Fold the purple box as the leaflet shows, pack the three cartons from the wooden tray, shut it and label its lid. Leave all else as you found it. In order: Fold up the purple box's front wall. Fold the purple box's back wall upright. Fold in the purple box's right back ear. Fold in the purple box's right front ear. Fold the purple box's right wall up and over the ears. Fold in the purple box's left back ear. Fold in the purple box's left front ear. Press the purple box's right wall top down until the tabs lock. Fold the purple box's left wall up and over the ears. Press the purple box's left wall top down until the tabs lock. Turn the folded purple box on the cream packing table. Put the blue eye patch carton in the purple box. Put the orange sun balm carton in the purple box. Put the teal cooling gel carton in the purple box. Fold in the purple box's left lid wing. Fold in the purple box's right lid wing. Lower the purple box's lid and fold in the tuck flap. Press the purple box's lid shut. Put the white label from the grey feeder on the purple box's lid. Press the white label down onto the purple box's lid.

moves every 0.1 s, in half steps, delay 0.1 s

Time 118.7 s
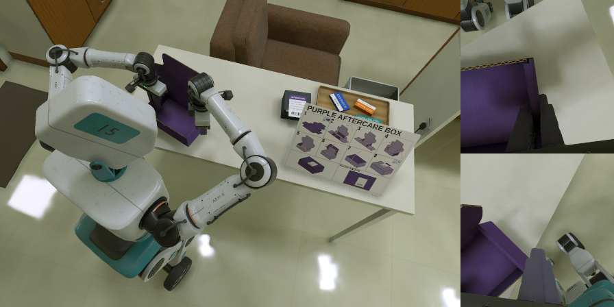C564 R487741389500600500506500400000e528681327 L435773438500600500417500556009e360711445

R500460500e500460500 L500460500e502460501
R500462500e500460500 L500460500e502460501
R500462500e500460500 L500460500e500460500
R500462500e500460500 L500462500e500462500
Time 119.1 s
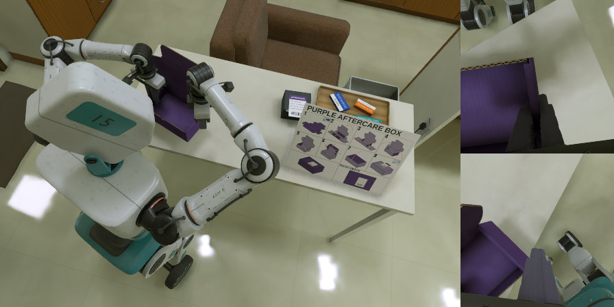C564 R487732389500600500506500400000e528672327 L435764438500600500417500556009e360702445

R500462500e500460500 L500462500e500460500
R500464500e500462500 L498462499e500460500
R500472500e503466499 L500470500e500466500
R500486500e503478499 L500486500e502480501
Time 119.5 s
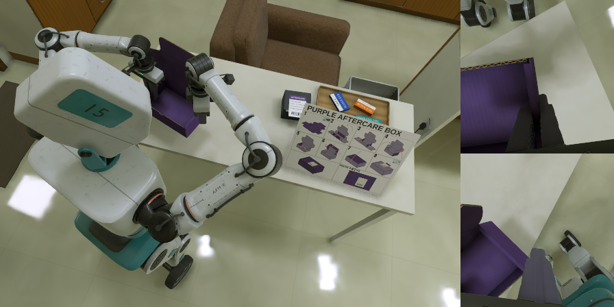C564 R487723389500600500506500400000e528664327 L435755438500600500417500556009e360694445

hold
hold
hold
hold
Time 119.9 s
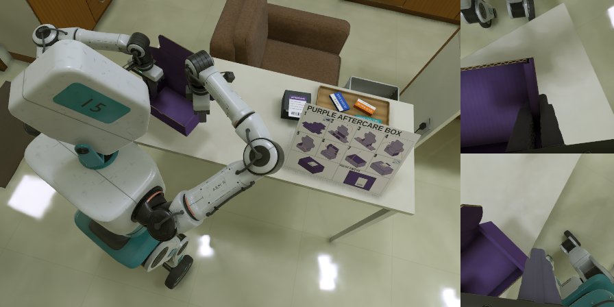C564 R487723389500600500506500400000e528663327 L435755438500600500417500556009e360693445

hold
B500500502
B500500505
B499500510
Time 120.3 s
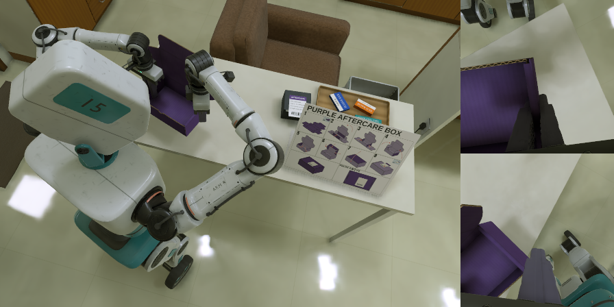C564 R487722390500600500507500400000e528663327 L434755438500600500417500556009e359693445

B499500516
B499500521
B499500526
B499500531
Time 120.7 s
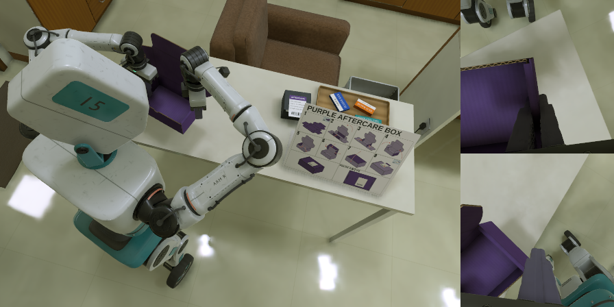C564 R482722394500600500513500401000e527663334 L426755439500600500414500551009e351693441

B499500535
R497500501 L498500499 B498500539
B498500544
B498500548
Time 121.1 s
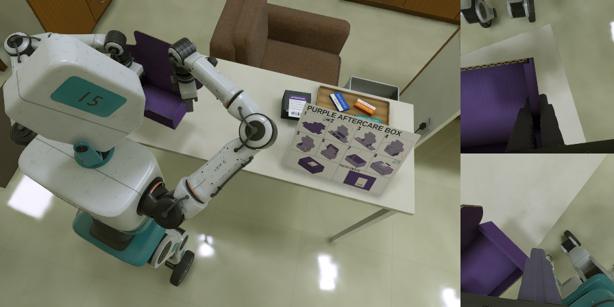C564 R473722402500600500525500403000e524663348 L412755439500600500408500540009e337693432

B498500552
B498500556
B498500560
L498498499 B497500564
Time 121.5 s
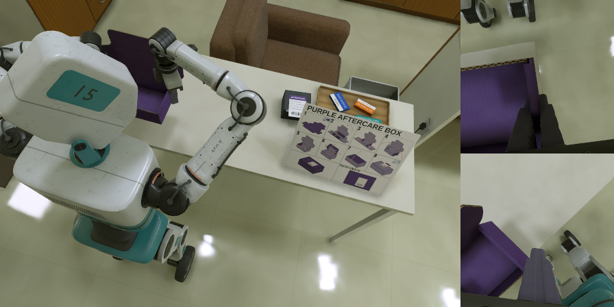C564 R458722410500600500542500409000e518663366 L391755437500600500403500523009e319693417

B497500567
B497499569
B497499572
B497500575
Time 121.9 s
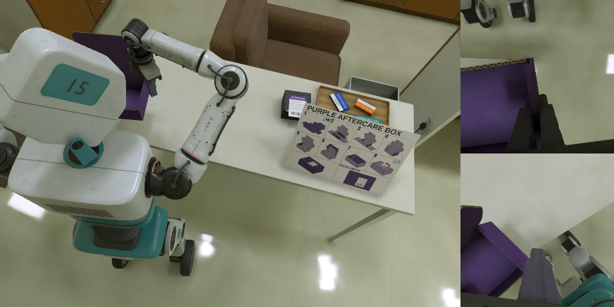C564 R437722417500600499560500420000e506663387 L367754428500600500400500502009e300693393

B497500577
B497500579
L500500500 B497500580
B497500581
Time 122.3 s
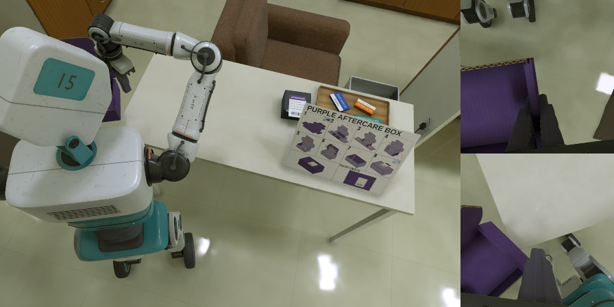C564 R413722419500600500578499437000e487663406 L342754413500600500403500477009e286693362

B497499583
B497499584
B496500584
B496500584
